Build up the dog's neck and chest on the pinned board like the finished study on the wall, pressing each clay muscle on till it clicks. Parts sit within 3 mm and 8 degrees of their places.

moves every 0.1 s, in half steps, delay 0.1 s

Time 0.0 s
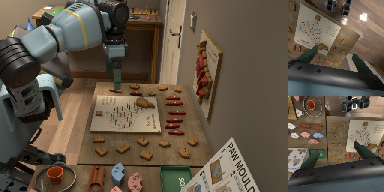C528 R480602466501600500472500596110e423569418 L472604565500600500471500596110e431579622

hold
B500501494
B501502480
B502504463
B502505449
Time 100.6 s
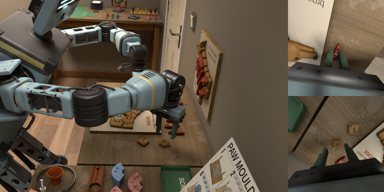C528 R528659476500600499417501555053e467604429 L500669576500600500490500599017e458611641

R500498500
hold
hold
hold
R500512500
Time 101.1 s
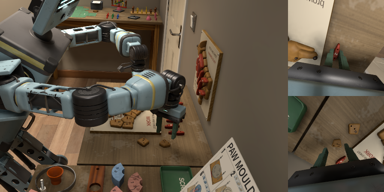C528 R529659476500600499417501555053e467604430 L500669576500600500490500599017e458611641

R500526500
R500540500e505514502
R500548500e503512501
R501540502e503516501
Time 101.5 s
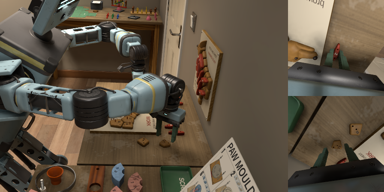C528 R529664475500600499417501555053e467606429 L500669576500600500490500599017e458612641

R501524502
R500512500
hold
hold
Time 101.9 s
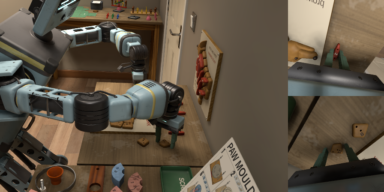C528 R529670476500600499417501555053e467608430 L500669576500600500490500599017e458612641

hold
R500502500498502501460
R500502500498502501460
R500500500500500500460
R500500500500500500490
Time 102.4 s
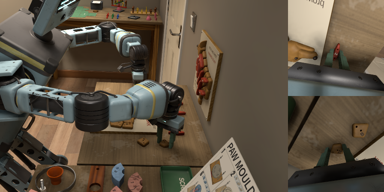C528 R529671476500600498417501556039e467608430 L500669576500600500490500599017e458612641

R500490500500500500490
R500474500500500500490
R498456501502510499500
R493446505500526500500
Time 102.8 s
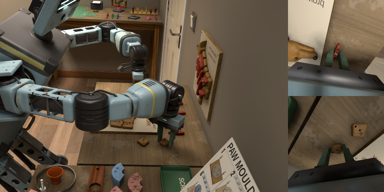C528 R529668476500600498417501556038e467607430 L500669576500600500490500599017e458612641

R478448515501542502500
R458458530501556502500e491468493
R442474538500562500500
R434488546500562500500
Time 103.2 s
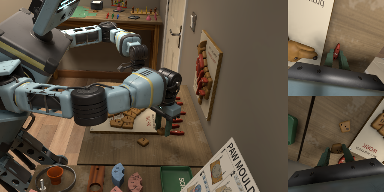C528 R524657479500600499438501578038e466601428 L500669576500600500490500599017e458612641

R433500547501564502500
R433502547501564502500e494486496
R431502547501564502500e496484500
R431502547501564502500e497482503
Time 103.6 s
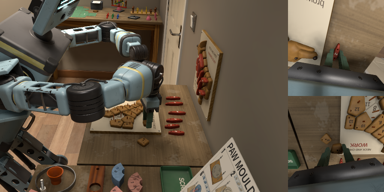C528 R509656489500600499481501598038e464598427 L500669576500600500490500599017e458612641

R433502547501564502500
R433502547500564500500
R433502547500564500500
R433502547500564500500
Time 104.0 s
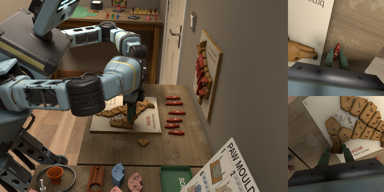C528 R494657500501600499529500596038e464594429 L500669576500600500490500599017e458612641

R436502545501560502500
R445502540501554502500e507480527
R458502530500542500500
R471502518500526500500
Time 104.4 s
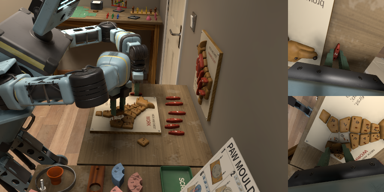C528 R480657509501600500568500574038e466591434 L500669576500600500490500599017e458612641

R483504511500512500500
R493504505500504500500
R500506500
R502506499
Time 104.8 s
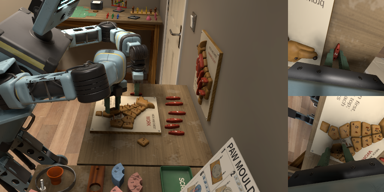C528 R476658512501600500576499565038e466589437 L500669576500600500490500599017e458612641

R500504500
R500502500
hold
hold
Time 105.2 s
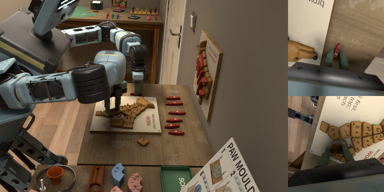C528 R476659512501600500576500565038e466590437 L500669576500600500490500599017e458612641

R500502500500502500500
R500506500502504499500
R500510500
R500512500500502500500
R500516500
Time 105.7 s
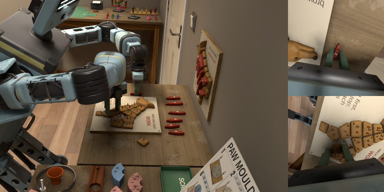C528 R476660512501600500577499564038e467591437 L500669576500600500490500599017e458612641

R500518500
R500520500
R500518500
R500510500
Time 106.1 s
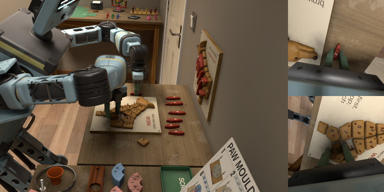C528 R476664512501600500578499563038e467593437 L500669576500600500490500599017e458612641

R500504500
hold
hold
R500500500500500500510
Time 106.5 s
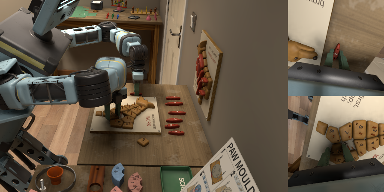C528 R476665512501600500578499563038e468593437 L500669576500600500490500599017e458612641

R500500500500500500506
hold
hold
R500496500
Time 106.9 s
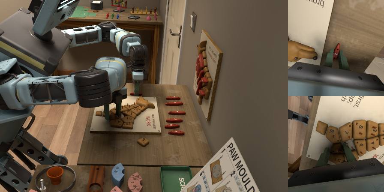C528 R476666512501600500578499563044e468593437 L500669576500600500490500599017e458612641

R500482500
R500468500
R503476497
R504492494
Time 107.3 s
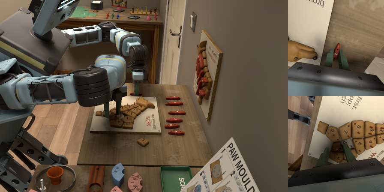C528 R476662512501600500578499563044e467592437 L500669576500600500490500599017e458612641

hold
hold
hold
R500500500500500500480
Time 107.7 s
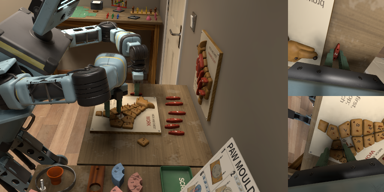C528 R477661511501600500578499563044e467591436 L500669576500600500490500599017e458612641

hold
hold
hold
R500506500e499494503
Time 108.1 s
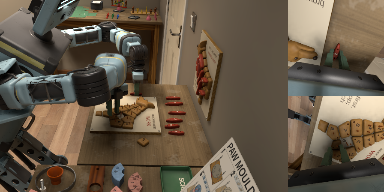C528 R477661511501600500578499563024e467591436 L500669576500600500490500599017e458612641

R500516500
R500524500
R500526500
R500526500
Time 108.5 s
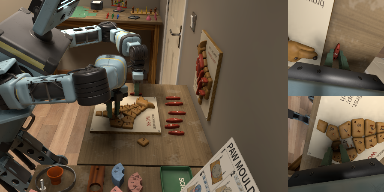C528 R477664511501600500578499563024e467592436 L500669576500600500490500599017e458612641

R500530500
R500536500
R500538500
R500528500
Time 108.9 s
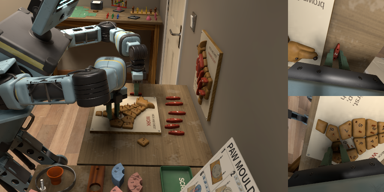C528 R477665511503600500578498563024e467593436 L499669576500600500490500599017e458612641

R500510500
R500492500
R500476500
R500472500
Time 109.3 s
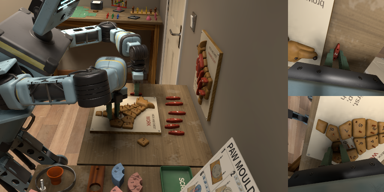C528 R477664511501600500578499563024e467593436 L500669576500600500490500599017e458612641

hold
hold
hold
R513498488500500500527
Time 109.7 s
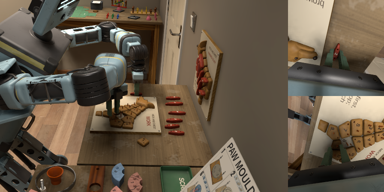C528 R477661511501600500578499563024e467591436 L500669576500600500490500599017e458612641

R526498472500498500500
R548498448500496500500e482504462
R570498428500496500500e478510451
R582496415500496500500e475512450
